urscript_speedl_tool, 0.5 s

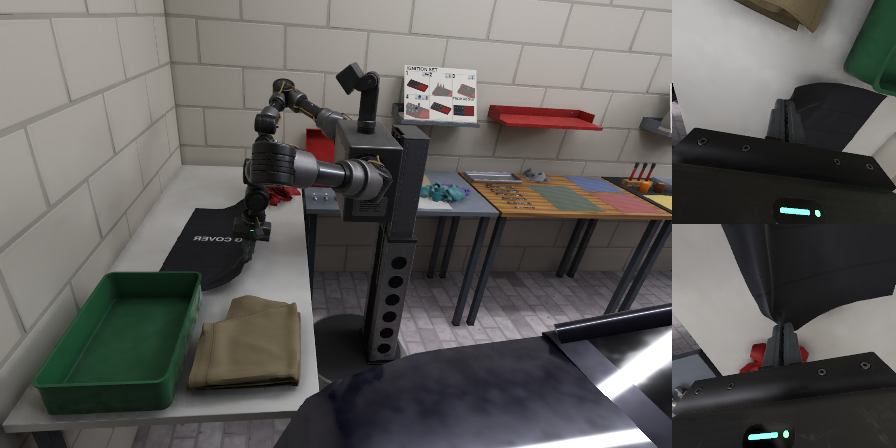R -297 694 1628, -15 99 -2, -98 -15 -12, 3. L -229 693 1066, -14 99 -2, -98 -14 -12, 2. Base. Camera 1626, 3 46 89, 100 -7 0

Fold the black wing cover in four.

speedl(in_tool([-0.001, -0.127, 0.037, 0.20, 0.00, -0.01]), a=5) # right
rq_move(247) # right
speedl(in_tool([0.000, -0.127, 0.037, 0.19, -0.01, 0.00]), a=5) # left
rq_move(248) # left
set_base([0.000, 0.000, 0.000])
